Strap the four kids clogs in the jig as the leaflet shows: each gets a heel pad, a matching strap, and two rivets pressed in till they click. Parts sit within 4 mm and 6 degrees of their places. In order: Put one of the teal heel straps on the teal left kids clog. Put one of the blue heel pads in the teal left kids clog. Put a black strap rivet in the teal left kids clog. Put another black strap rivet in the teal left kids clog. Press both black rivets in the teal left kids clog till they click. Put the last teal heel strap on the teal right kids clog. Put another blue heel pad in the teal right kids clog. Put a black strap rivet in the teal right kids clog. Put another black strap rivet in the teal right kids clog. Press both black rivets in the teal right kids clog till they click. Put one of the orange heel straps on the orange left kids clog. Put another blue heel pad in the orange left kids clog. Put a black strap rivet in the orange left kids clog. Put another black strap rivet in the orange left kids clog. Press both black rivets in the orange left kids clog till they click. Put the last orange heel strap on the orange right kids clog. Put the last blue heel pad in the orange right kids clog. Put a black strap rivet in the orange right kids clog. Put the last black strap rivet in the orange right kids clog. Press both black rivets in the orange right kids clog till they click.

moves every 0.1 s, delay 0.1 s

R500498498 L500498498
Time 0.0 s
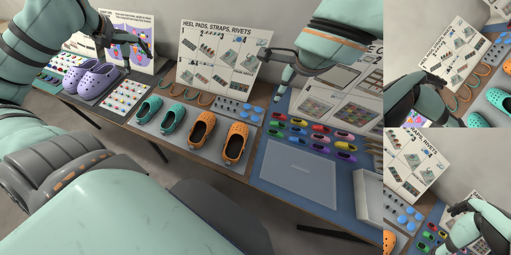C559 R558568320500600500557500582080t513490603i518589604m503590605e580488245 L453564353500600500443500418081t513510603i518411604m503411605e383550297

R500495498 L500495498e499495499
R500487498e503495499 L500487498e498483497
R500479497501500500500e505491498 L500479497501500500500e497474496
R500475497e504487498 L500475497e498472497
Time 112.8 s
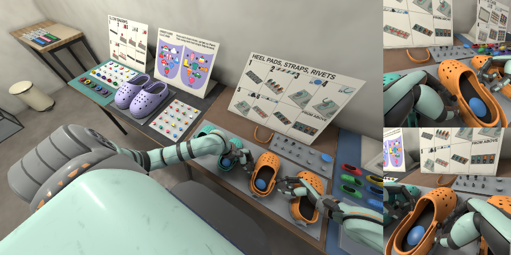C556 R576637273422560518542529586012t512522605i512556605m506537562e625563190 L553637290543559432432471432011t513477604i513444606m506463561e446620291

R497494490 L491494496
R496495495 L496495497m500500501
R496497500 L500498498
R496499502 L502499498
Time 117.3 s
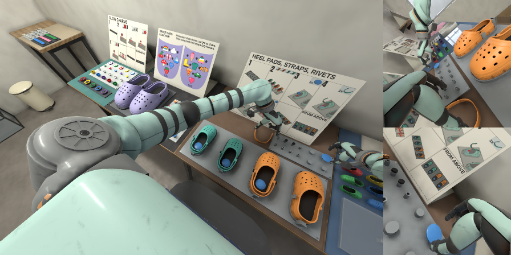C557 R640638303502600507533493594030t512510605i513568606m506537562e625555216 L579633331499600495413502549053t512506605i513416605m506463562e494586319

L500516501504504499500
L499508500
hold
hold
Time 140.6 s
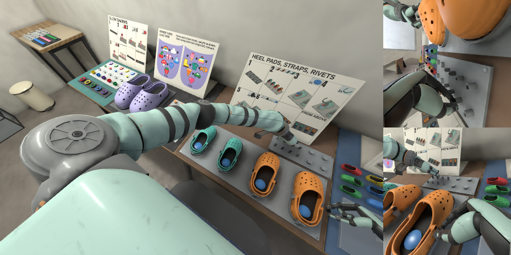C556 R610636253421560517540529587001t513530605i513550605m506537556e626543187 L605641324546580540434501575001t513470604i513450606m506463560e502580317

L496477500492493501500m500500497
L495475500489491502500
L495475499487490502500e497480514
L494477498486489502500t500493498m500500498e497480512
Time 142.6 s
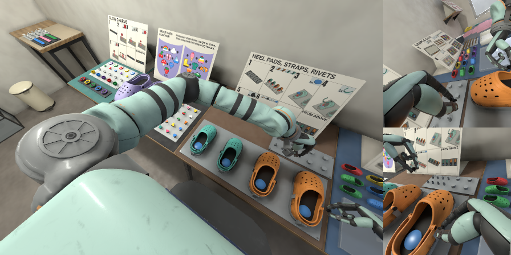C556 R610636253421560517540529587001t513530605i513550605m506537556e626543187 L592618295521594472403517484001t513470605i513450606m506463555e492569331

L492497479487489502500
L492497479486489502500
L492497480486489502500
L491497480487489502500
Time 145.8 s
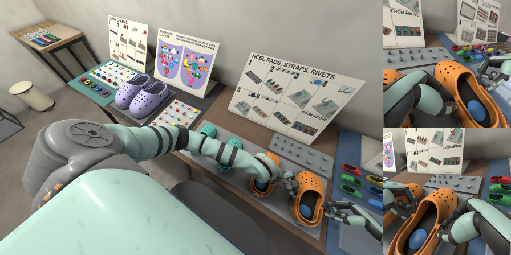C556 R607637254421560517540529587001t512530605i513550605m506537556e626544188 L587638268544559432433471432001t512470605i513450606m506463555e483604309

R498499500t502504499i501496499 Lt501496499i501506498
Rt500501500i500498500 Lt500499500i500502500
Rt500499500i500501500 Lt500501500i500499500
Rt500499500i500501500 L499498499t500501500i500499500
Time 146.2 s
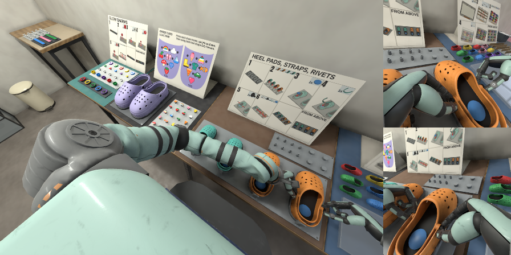C556 R607637254421560517540529587002t512529605i513551605m506537556e626544188 L587638268544559432433471432002t512471605i513449606m506463555e483604309

Rt500498500i500502500 Lt500502500i500498500
Rt500497500i500503500 Lt500502500i499497500
Rt501493500i500505500m500500501 Lt501506499i500494499m500500501
Ri500504500m500500502 Lt501507499i500496499m500499503
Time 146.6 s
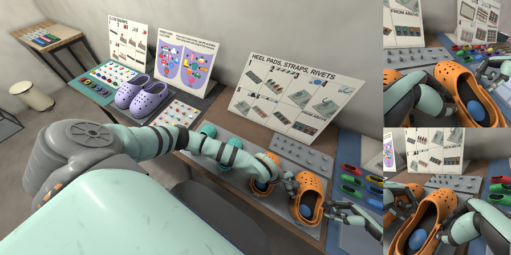C556 R607637254421560517540529587006t512527605i513554605m506537556e626544188 L587637268544559432433471432005t512473605i513446606m506463555e483604309

Rt501496500i500501500 Lt501505500m500500503
Rt500499500m500500502 Lt500502500m500499503
Rm500500502 Lm500500502
R501498498 L496499501i500501500
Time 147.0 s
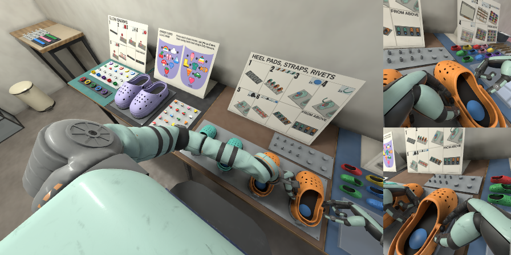C556 R607637254421560517540529587012t513522605i513556605m506537558e626544188 L587637268544559432433471432013t512478604i513443605m506463559e483604309

R502498495m500500502 L493499502m499500502
R501498493 L491498500
R500498491m500500502 L491497497
R499496490 L491495497m500500501
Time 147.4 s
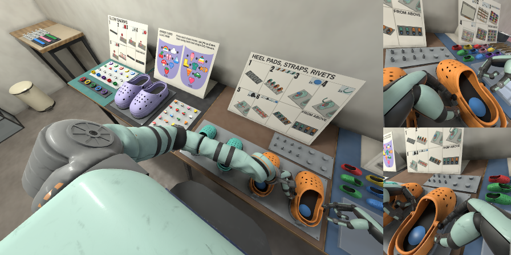C556 R608637252421560517540529587011t513522605i513556605m506537560e626543186 L584637268544559432433471432012t512478604i513444605m505463561e480605310

R498494492m500500502 L491493497m500500501
R497496496 L495495497
R497498500 L500498498m500500501
R496498502 L502498498
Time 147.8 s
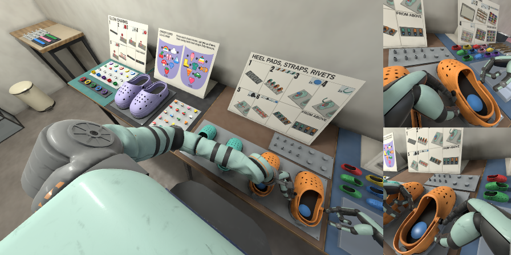C556 R608636250422560517541529587011t513522605i513556605m506537562e626542185 L583636267544559432433471432012t512478604i513444605m505463561e479606310

R496498502i499501500 L502498498
R495498502i500501500 L502498497i500499500
R494498503500500500500 L502499496
Ri500502501 L502499496i500498501
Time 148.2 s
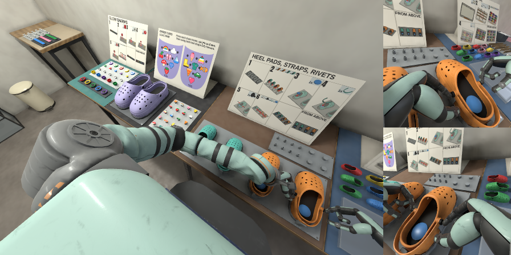C556 R607636250422560517541529586011t513522605i513554605m506537562e625542184 L583636266544559432433471431011t512478604i513446604m505463562e480606309

Ri500503501 L501498497i500497501
R496498500i500504501 L499498498
R498499499i500504501 L497498499i500495501
R502499497 L494498501i500496501
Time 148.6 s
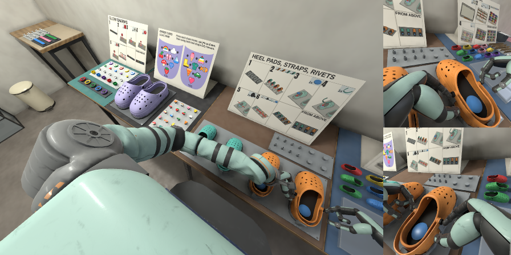C556 R607636250422560517541529586011t513522605i513556605m506537562e625542184 L583636267544559432433471432012t512478604i513444605m505463562e479606309

R505498496i500503501 L492499504i500497501
R504498497i500499500 Li500501500
hold
hold
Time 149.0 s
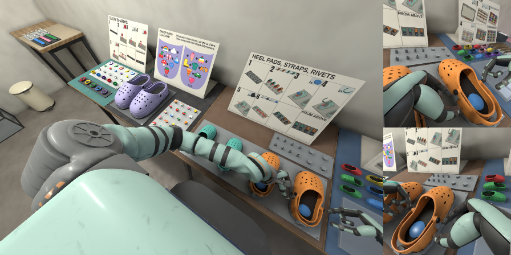C556 R609636249422560517541529587012t513522605i513557606m506537562e625542184 L581636268544559432433471432012t512478604i513443606m505463562e477606310

hold
R500490499t500496500i500504500 L496488502t500506500i500495500
R502480498t500490500i500510500 L495477504t500511500i500489500e501491512
R504471499t500485500i500515500 L495466507t501516500i500484500e503485516
R506463501t500485500i500514500 L495458511t501514500i500486500e503482519
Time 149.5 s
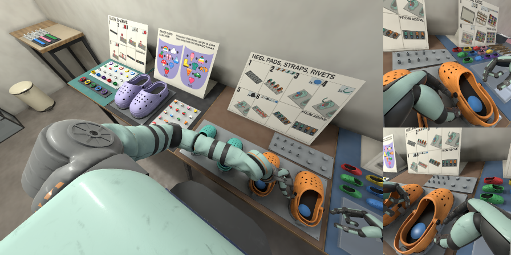C556 R610630248422560517541529587020t513517605i513563606m506537562e624536181 L580629269544559432433471432022t512484604i513436606m505463562e477603315

R513461506e493482487 L492459522t500509500
R520463510e495490491 L488465532
R525464513 L486468537
R527467514 L485470539
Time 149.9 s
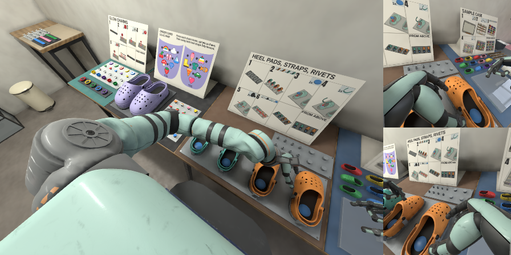C556 R616616251422560517541529586038t512505605i513574606m506537562e622531177 L577614278544559432433471431039t513495605i513425606m505463562e475595323

R526470513 L486472538
R522474511 L487476535
R516480508 L489481526
R510487505 L492487516
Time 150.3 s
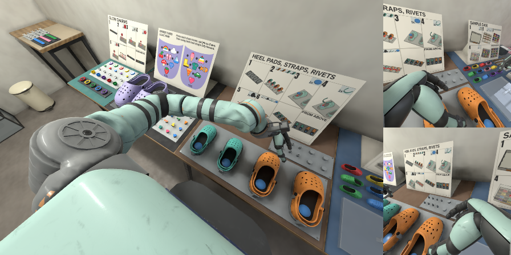C556 R629602257422560517541529587039t513504605i513574606m506537562e622528179 L571602296544559432433471432040t513496604i513425606m505463562e466583334

R504493502 L496493508
hold
R499498499
hold
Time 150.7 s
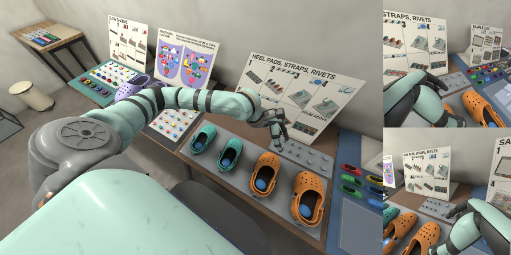C556 R631600258422560517541529587039t513504605i513574606m506537562e622527180 L570600299544559432433471432040t513496604i513425606m505463562e464581335

R498498500
hold
hold
L498499500
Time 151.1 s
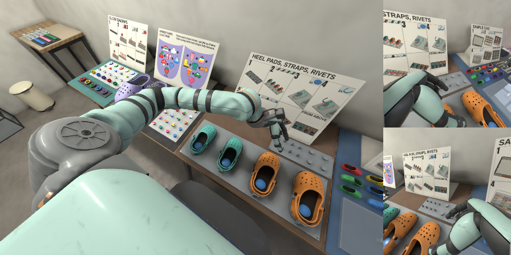C556 R631600258422560517541529587039t513504605i513574606m506537562e622527180 L570600299544559432433471432040t513496604i513425606m505463562e464581335

hold
hold
hold
hold
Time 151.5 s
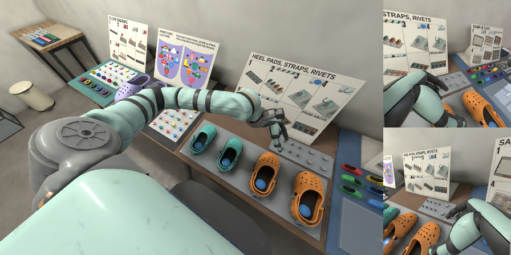C556 R631600258422560517541529587039t513504605i513574606m506537562e622527180 L569600299544559432433471432040t513496604i513425606m505463562e464581335

hold
hold
hold
hold
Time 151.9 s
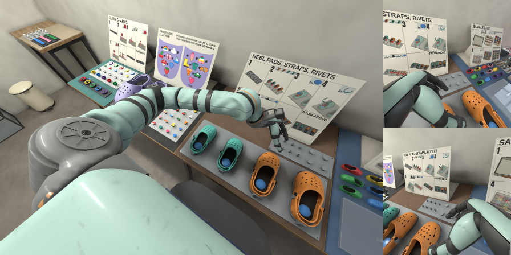C556 R631600258422560517541529587039t513504605i513574606m506537562e622527180 L569600299544559432433471432040t513496604i513425606m505463562e464581335

done
